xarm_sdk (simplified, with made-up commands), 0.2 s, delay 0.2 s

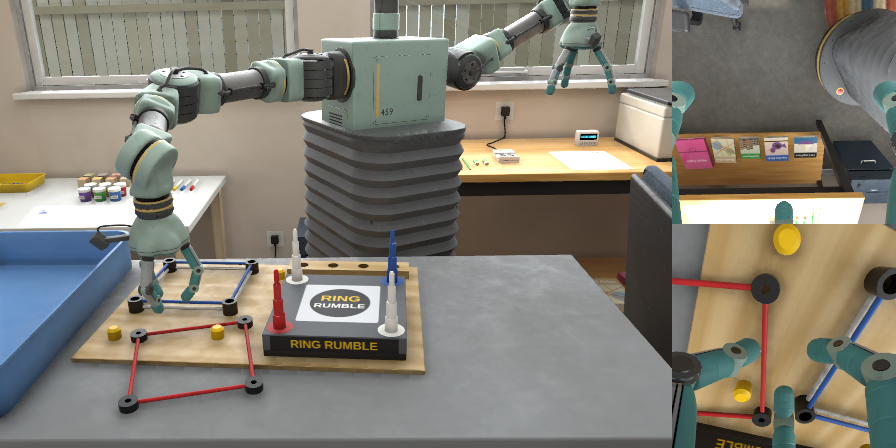R 402 -644 74, -3 2 -100, -75 66 4, 43, tips 0 -30 147, 25 15 147, -26 15 147. L 300 394 328, 0 -1 -100, 0 -100 1, 142, tips 0 82 147, 71 -41 147, -71 -41 147. Base. Camera 1346 -809 528, -83 43 -34, 47 88 -2
right.set_servo_cartesian([401.6, -643.6, 73.9, 178.0, -0.4, -131.2])
right.set_gripper_position(258)
right.move_thumb(0.0, -29.9, 146.7)
right.move_index(25.4, 14.7, 146.9)
right.move_middle(-25.6, 14.7, 146.6)
left.set_servo_cartesian([299.6, 394.4, 328.1, 179.7, 0.1, -0.1])
left.set_gripper_position(850)
left.move_thumb(0.0, 82.0, 146.6)
left.move_index(71.1, -41.1, 146.5)
left.move_middle(-71.1, -41.0, 146.5)
base.move(0.0, 0.0, 0.0)

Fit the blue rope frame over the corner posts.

right.set_servo_cartesian([400.0, -623.1, 79.2, 178.3, 0.1, -112.2])
right.set_gripper_position(257)
right.move_thumb(0.0, -30.2, 146.8)
right.move_index(25.5, 14.6, 146.9)
right.move_middle(-25.7, 14.7, 146.5)
left.set_servo_cartesian([299.7, 394.2, 327.7, 179.7, 0.2, -0.1])
base.move(0.0, -0.1, 0.0)
